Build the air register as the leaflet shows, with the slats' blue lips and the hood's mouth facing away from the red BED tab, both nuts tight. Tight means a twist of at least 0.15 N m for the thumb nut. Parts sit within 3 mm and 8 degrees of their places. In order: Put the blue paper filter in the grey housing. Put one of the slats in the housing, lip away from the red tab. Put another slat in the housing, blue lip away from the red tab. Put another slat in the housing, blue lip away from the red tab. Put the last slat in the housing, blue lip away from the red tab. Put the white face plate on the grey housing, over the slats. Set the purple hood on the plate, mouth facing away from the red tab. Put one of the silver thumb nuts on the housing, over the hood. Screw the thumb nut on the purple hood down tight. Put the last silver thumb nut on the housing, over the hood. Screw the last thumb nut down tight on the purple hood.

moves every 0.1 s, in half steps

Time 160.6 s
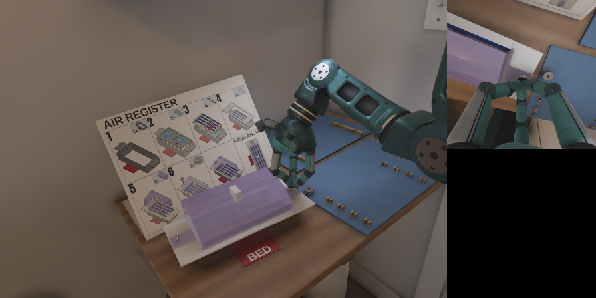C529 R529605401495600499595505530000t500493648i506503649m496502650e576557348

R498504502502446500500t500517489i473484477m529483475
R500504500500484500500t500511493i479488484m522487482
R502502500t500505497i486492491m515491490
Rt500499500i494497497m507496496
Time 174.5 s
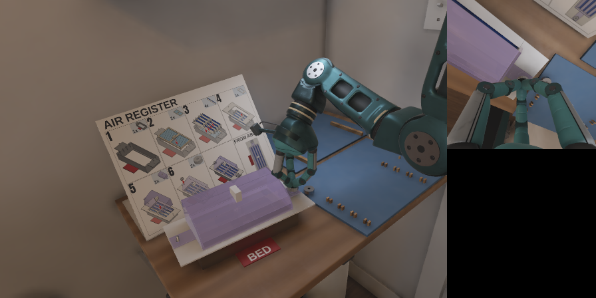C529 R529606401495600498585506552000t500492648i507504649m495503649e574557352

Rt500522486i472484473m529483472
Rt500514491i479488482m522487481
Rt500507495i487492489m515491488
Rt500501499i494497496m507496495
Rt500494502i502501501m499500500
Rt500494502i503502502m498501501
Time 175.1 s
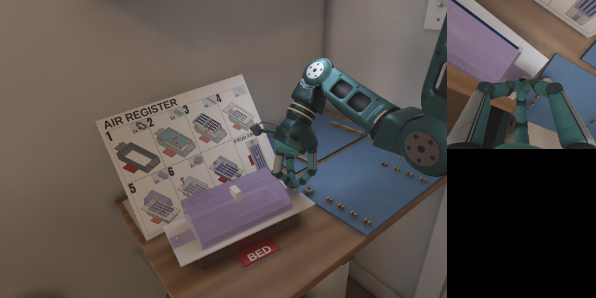C529 R529606401495600498585505552000t500491648i507504649m495503649e574557352

Rt500495502
Rt500502499i495497496m506496496
Rt500513492i482489485m519489484
Rt500523485i472484473m528484472
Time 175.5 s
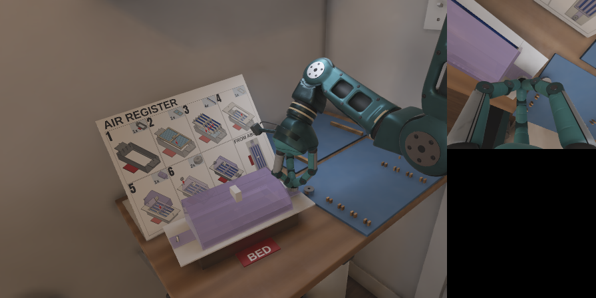C529 R529606401495600498585506552000t500491648i507504648m495503648e574557352

Rt500518489i477487479m524486478
Rt500510494i484491488m517490486
Rt500503498i491495495m510494493
Rt500497501i499499500m503498499
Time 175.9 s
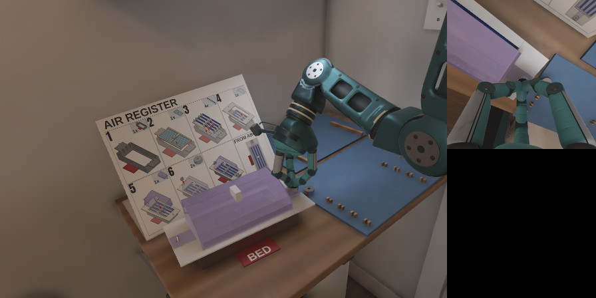C529 R529606401495600498586505552000t500492647i506504647m495503648e574557352

Rt500493503i504502503m498501502
hold
hold
R498500500t500508496i486492491m514492491
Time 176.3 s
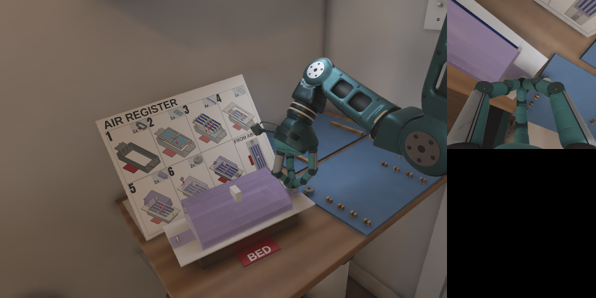C529 R529605401495600498586506552004t500488649i510506650m494504650e574557352

Rt500519489i474485480m526485479
Rt500523485i471483474m529483473
Rt500514491i479488483m522487481
Rt500510493i483490486m519489485
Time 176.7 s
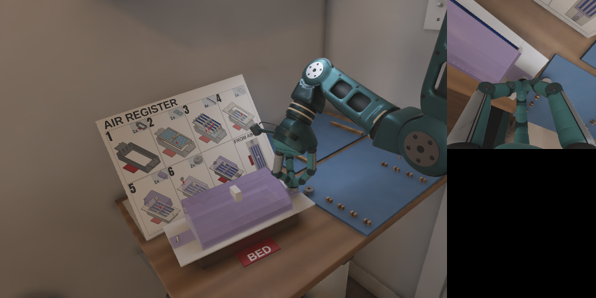C529 R529606401495600498586505552000t500493647i506504648m496502649e574557352

R502494500500498500500t500503497i492495493m509495492
R502492500500498498500t500490504i510506504m492505504
hold
Rt500491504i509505504m492505504
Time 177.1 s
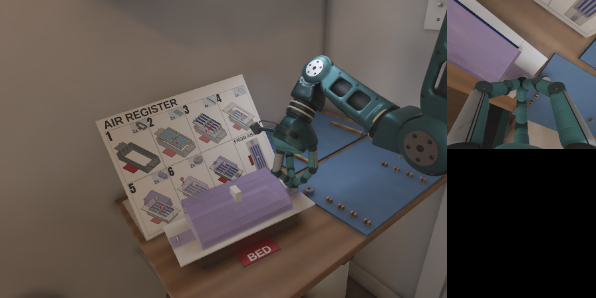C529 R529604401496600498585505552004t500488649i510506649m493504650e574557352

Rt500497502m497502502
Rt500498501
R498500500t500500501i503502501m501499500
Rt500501501i503502501m502499500
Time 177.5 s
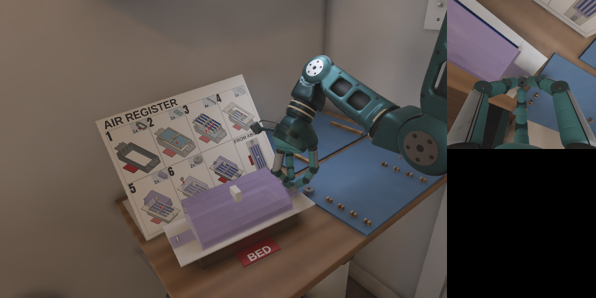C529 R529604401496600498585505552017t500484652i517510652m488507653e574557352

Rt500501501m503498500
Rt500502501
Rt500503500m504498500
Rt500504500m504498500
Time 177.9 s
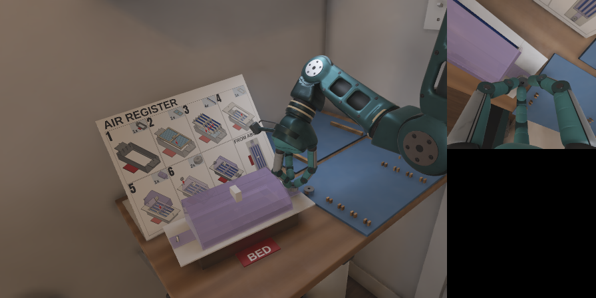C529 R529604401496600498585505552014t500487652i519511653m491505653e574557352

Rt500504500m504498500
Rt500504500m504498500
Rt500504500
Rt500505500
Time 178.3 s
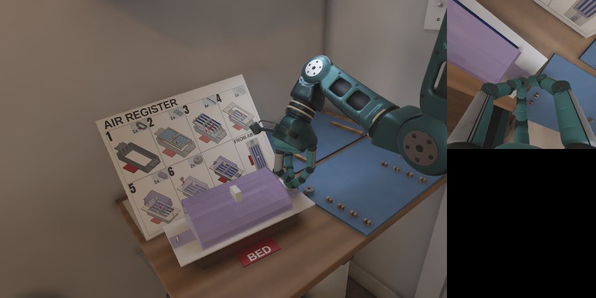C529 R529604401496600498585505552009t500490653i519511653m494503654e574557352

Rt500505500i499500500m502499499
Rt500504498i495497498m506496496
Rt500503499i499499500m502499499
Rt500504499i496498500
Rt500504499i497498501
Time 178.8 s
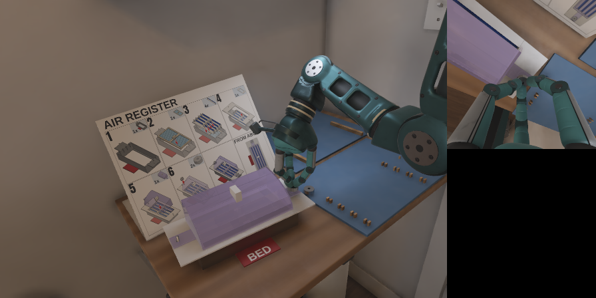C529 R529604401496600498585505552006t500492654i517510652m494503654e574557352

R500504500i496498500
R500514500i495497500
R500520500500514500500i495497500
R500522500498554498500i495497500
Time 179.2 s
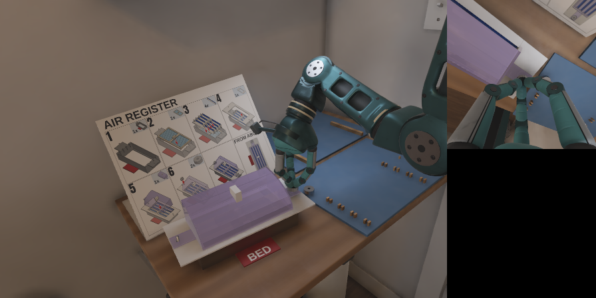C529 R529605401495600498586505551003t500492654i512507653m494503653e574557352

R500522502494594498500i495497500
R500522500492610496500i495497500
R500522498494610496500i495497500
R502522498494606498500i494497499m502499499
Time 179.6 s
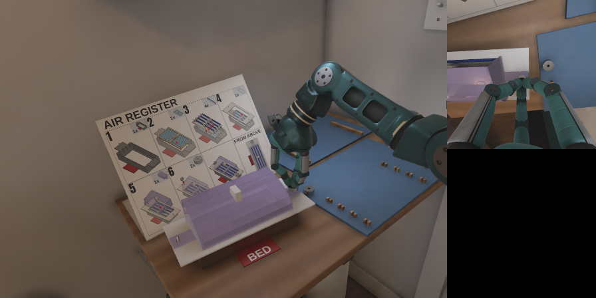C529 R529605402496600499597503477000t500492654i509505653m494504653e579557342

R502520496494596500500t500506497i495497497m506496497
R500512494496562500500t500503497i498499497m504498497
R498502494498520498500t500503499i497498499m502499499
R500500496500466498500t500507497i493496497m507496496
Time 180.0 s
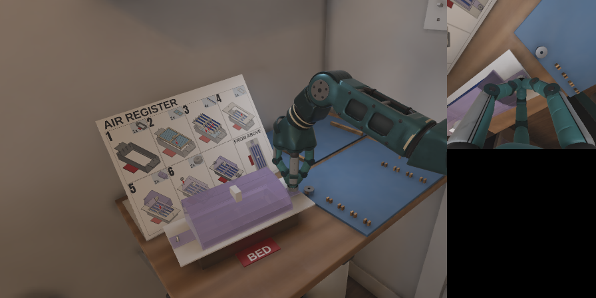C529 R529605402496600498577502436000t500492653i508505652m494504653e582557338

R500498498502422502500t500518490i479488486m521488485
R500500498504400502500t500527482i469482473m532481472
R500500502506392502500t500530478i466481468m535480466
R500500504504390504500m534480467
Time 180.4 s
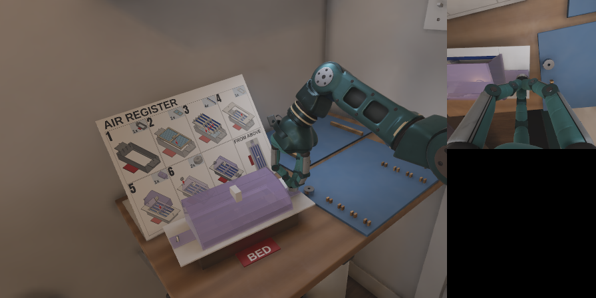C529 R529605401496600498600504499000t500494653i506503652m495503652e578557344

R500500504504390504500t500529479
R500506502502422502500
R500516500500468500500
R500518500498526498500
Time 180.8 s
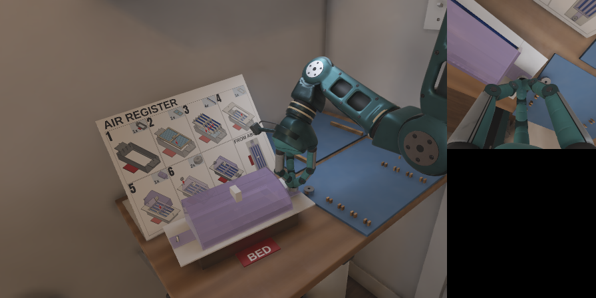C529 R529605401495600498585505552000t500494652i506503652m495503652e574557352

R500518500496578496500
R500520500494606496500
R500520500494614496500
R502518498494610496500
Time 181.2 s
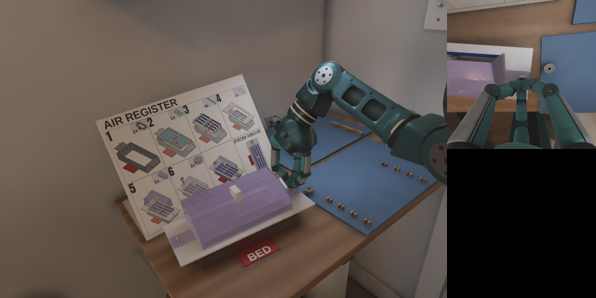C529 R529605401495600498599504487000t500494652i506503652m495503652e578557343

R502518498494604496500
R502518498496582498500
R502518498498544498500
hold
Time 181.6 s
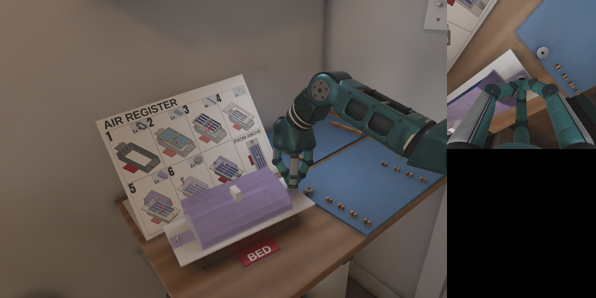C529 R529605402495600498577503436000t500494652i506503652m495503652e582557338

hold
hold
hold
R502506498t500526481i470483472m532482471
R502496498498496500500t500514490i482490485m519489485
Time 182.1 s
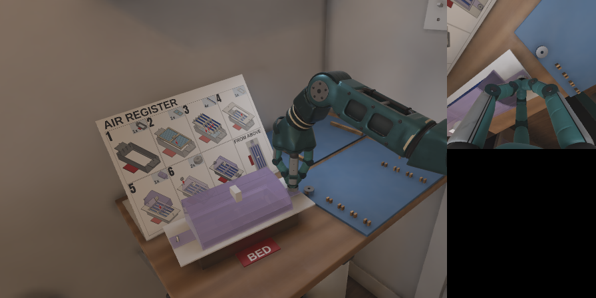C529 R529605402495600499577503436000t500494652i506503652m495503652e582557338

R502496498500460500500t500497498i500500497m500500497
R502496500504422502500t500491500i508505501m492505500
R500498500506400502500t500491501
R498498502506392502500
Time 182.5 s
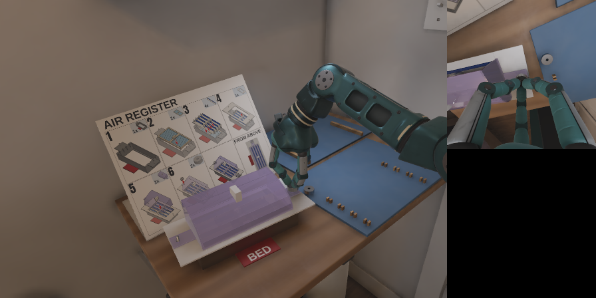C529 R529605401496600498595503470005t500488651i509505651m491505651e579557341

R498500504504388502500
R498500504504392504500t500501500i499500500m500500501
R498500500502426502500t500504500i496498500m504498500
R498500500500470500500m504498500
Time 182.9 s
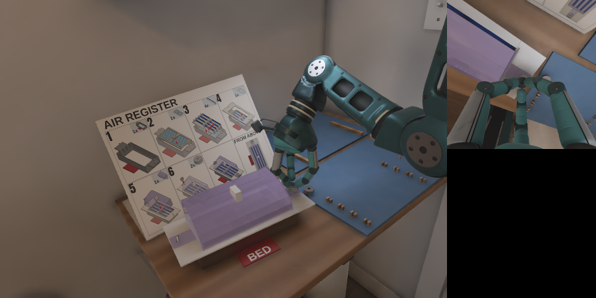C529 R529604401495600498587505550012t500486652i512507652m488507653e574557352

R500500500500494500500t500504500i496498500m505497500
Rt500504500i496498500m504498500
Rt500504500i496498500m504498500
Rt500504500i496498500m505497500
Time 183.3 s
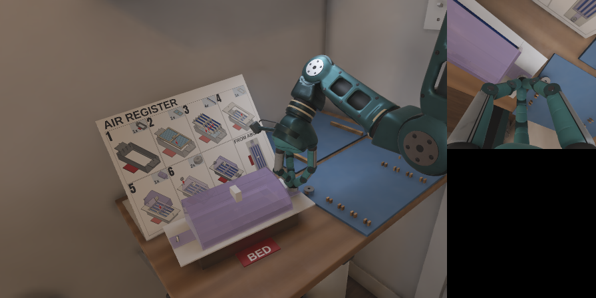C529 R529604401495600498585505552002t500491652i508505653m492505653e574557352

Rt500501500i498499499m503498499
Rt500504498i495497497m506497497
R500508498t500505498i494496497m506496496
R500518498500502500500
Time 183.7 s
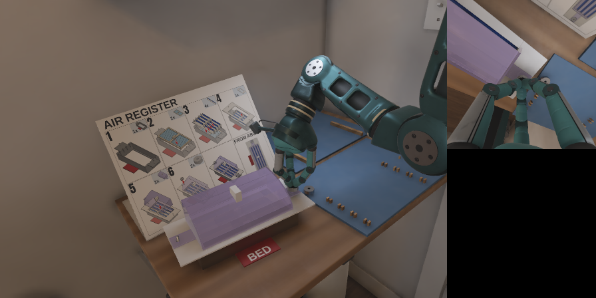C529 R529605401495600498585505552000t500492653i507504653m494504653e574557352

R500518500498538498500
R500518500496582496500
R502518498494606496500
R502518496494612498500t500512494i485492491m515491491
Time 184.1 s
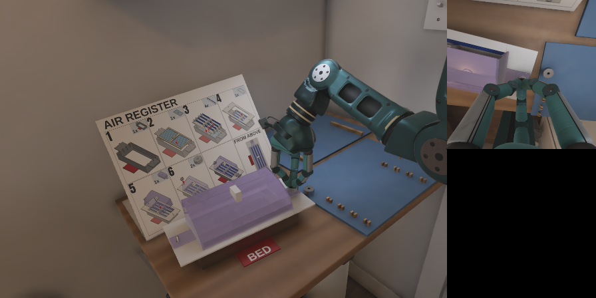C529 R529605402496600499599504515000t500492653i507504652m493504652e577557345

R502518496494608498500t500522486i473485479m527484479
R502518496494602498500t500529479i466480468m535480467
R500512494496576500500
R500500494498538500500
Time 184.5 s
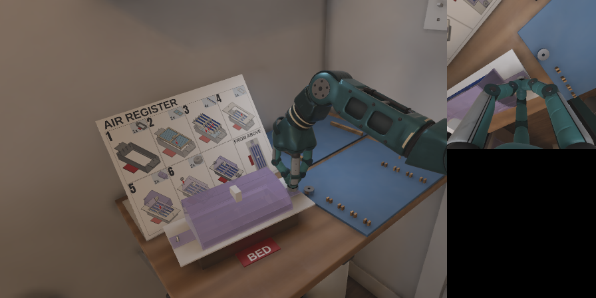C529 R529605402495600499579503439000t500494652i505503652m495503652e582557338

R500494496498488500500m534481468
R502494498502440500500t500525482i469482472m531482472
R502498500504408502500t500527480i467481469m534481468
R500500502504394502500
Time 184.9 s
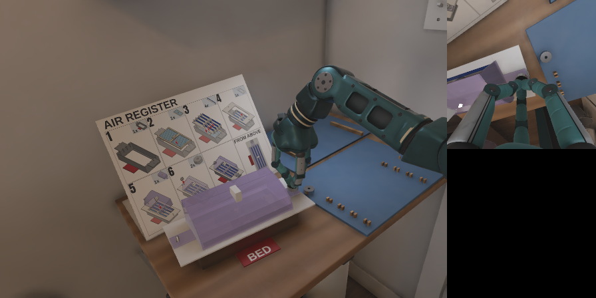C529 R529604401496600498592503460000t500494652i505503652m495503652e580557340

R498498504506388502500
R498500504506388502500
R500504502504406502500
R500514500500450502500t500526481i468482471m532482470
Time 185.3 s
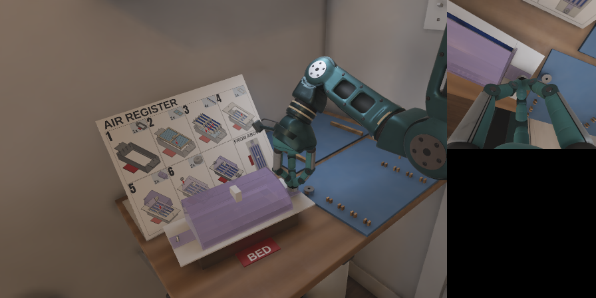C529 R529605401496600499588504546000t500494652i505503652m495503652e574557351

R500518500498502500500t500520486i475485479m526485478
R502516500496558498500t500517489i478487483m523487483
R502516500494598496500t500527480i468481469m533481469
R502516498494612496500
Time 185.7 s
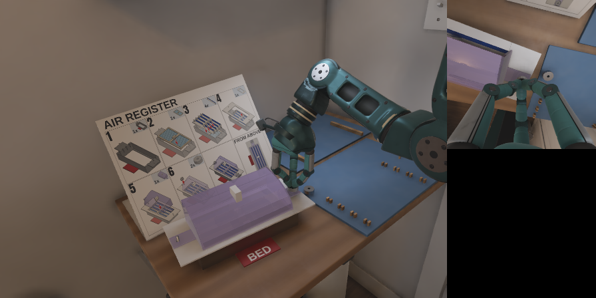C529 R529605402495600498596505526000t500494652i505503651m495503651e576557347

R502516496494612496500i467481469
R502516496494608498500
R502514496496594498500
R500504494498558500500
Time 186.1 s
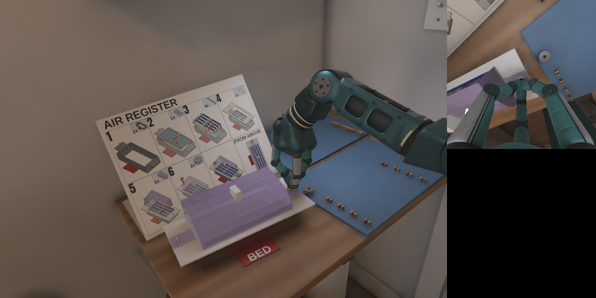C529 R529605402496600498582503443000t500494651i505503651m495503651e582557339

R500496494498516500500
R500494498500464500500
R500494502504422502500t500526482i468482471m532481471
R500498502506400502500t500527481i467481470m533481469
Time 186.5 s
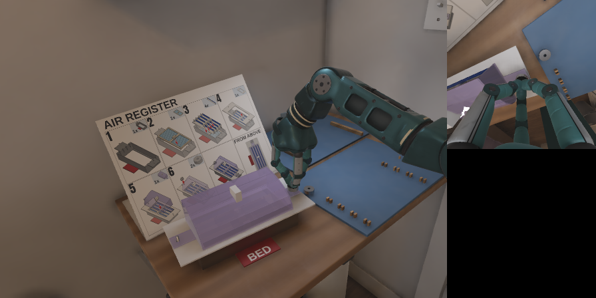C529 R529605401496600497592503461000t500494651i505503651m495503652e581557339

R500498502506390502500
R500500502504388504500i467481469
R498500504504392504500
R498508502502426502500
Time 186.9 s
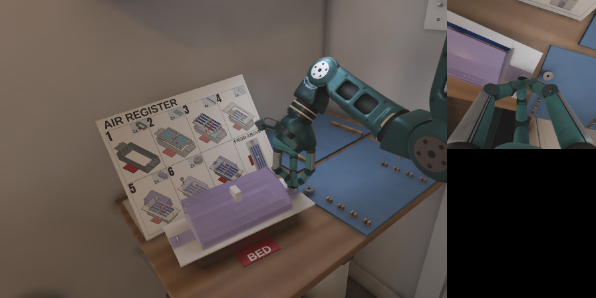C529 R529604401495600498591505540000t500494652i505503652m495503652e575557350

R500518500500472500500t500523484i472484475m529483475
R502516500498532498500t500517489i478487483m522487483
R502516500496582496500t500510493i486492490m515492490
R502516498494608496500t500504497i494497496m506496496
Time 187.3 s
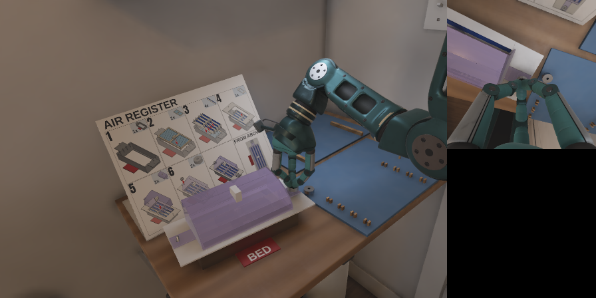C529 R529605402495600499596505526000t500493652i505503651m495503651e576557348

R502516496494614498500t500510494i487492491m513492491
R502516496494610498500t500521487i475485480m525485480
R502514496494604498500t500527481i468481470m533481470
R502514496496578498500t500501502i499500502m501499502
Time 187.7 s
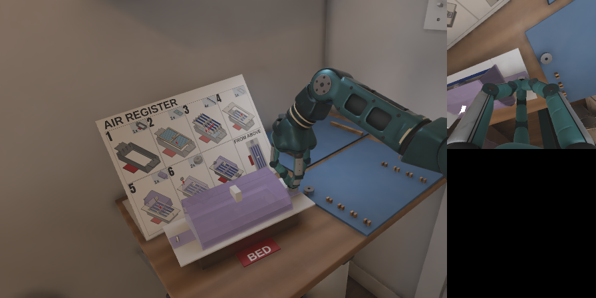C529 R529605402495600498586503449000t500493651i505503651m495503651e581557339

R502514494498538498500
Rt500501501
Rt500509495i489493493m512493493
Rt500520487i475486481m525485480
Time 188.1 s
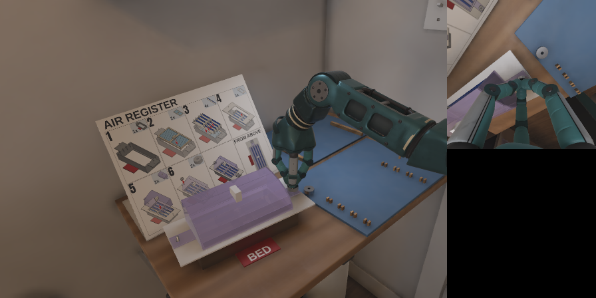C529 R528605402495600499576503436000t500493653i506504653m494503653e582557338

Rt500529478i466480467m535480466
R502518496498502500500t500529479i466480468m535480467
Rt500528480
hold
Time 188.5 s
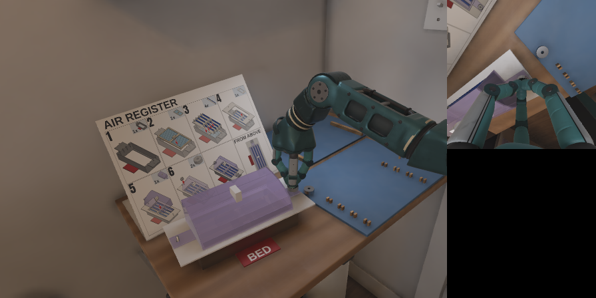C529 R528605402495600499576503435000t500494652i505503652m495503652e582557338

R502510498i467481469
R502500496
R502494496500478498500
R502494498502438500500
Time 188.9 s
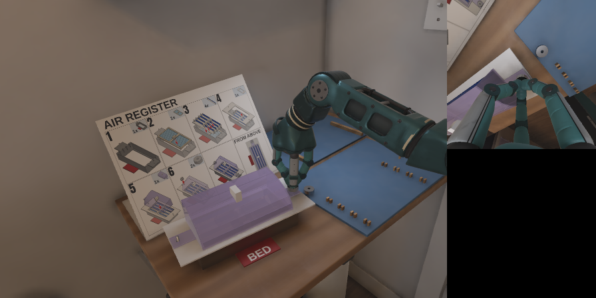C529 R529605401496600498580502441000t500494652i505503652m495503652e582557338

R502496500504408502500
R500498502506394504500
R498500504506390504500
R498500504504388502500
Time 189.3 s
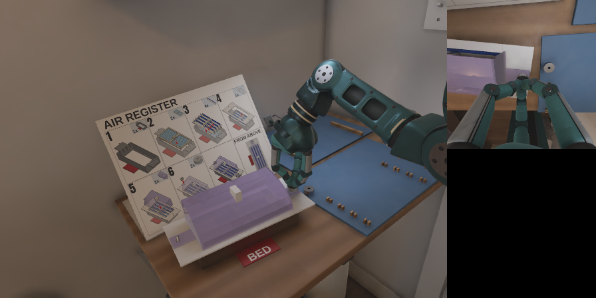C529 R529604401496600498599504511000t500494652i505503652m495503652e577557345

R500504502504406502500
R500514500502450502500t500526481i468482471m532481470
R500518500498502500500t500520486i475485479m526485478
R500516500496558498500t500514491i482490486m519489486
